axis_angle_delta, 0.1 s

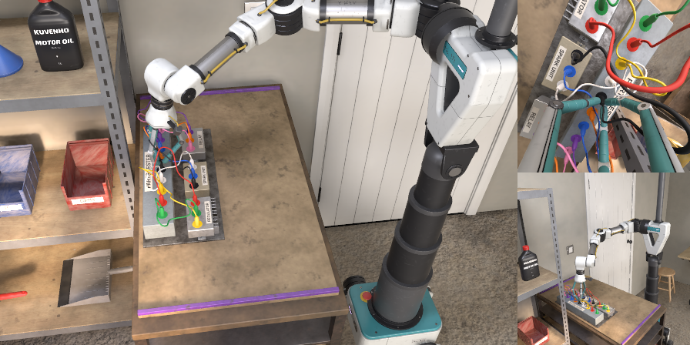R 767 -214 115, 14 0 -99, 99 -1 14, 8, tips 0 -14 199, 7 4 200, -8 5 199. Base. Camera 682 1005 1229, -12 -71 -70, -99 15 2

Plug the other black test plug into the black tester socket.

position: 0.0 0.0 -0.3; rotation: 0.42 -0.90 -0.14 0.1; gripper: 0.3; thumb: 0.0 -0.1 0.1; index: -0.4 -0.3 0.0; middle: 0.4 -0.2 0.0
base: 0.0 0.0 0.0
